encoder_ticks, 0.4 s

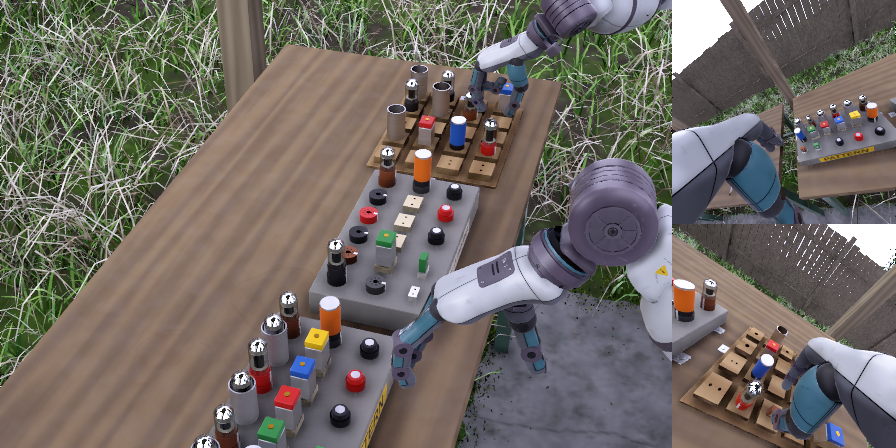R joints 147 87 -99 128 -116 82 -115, 623 -451 79, 1 0 -100, 92 -39 1, 20, tips 21 30 153, 22 86 154, 9 54 93. L joints 135 63 -63 84 78 -91 18, 799 495 309, 0 0 -100, -100 0 0, 119, tips 22 14 152, 30 -130 154, 6 -130 154. Torso joints 282. Base. Camera 935 1224 1062, 1 -79 -61, -100 0 -2
3718,3038,918,3506,732,2977,736,20,21,30,153,22,86,154,9,54,93,3585,2764,1336,3008,2930,1014,2257,119,22,14,152,30,-130,154,6,-130,154,282,0,0,2048

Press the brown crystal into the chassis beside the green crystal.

3694,3061,909,3510,709,2948,728,19,21,30,153,22,86,155,9,54,93,3586,2764,1336,3008,2930,1013,2257,119,22,14,152,30,-130,154,6,-130,154,282,0,0,2048
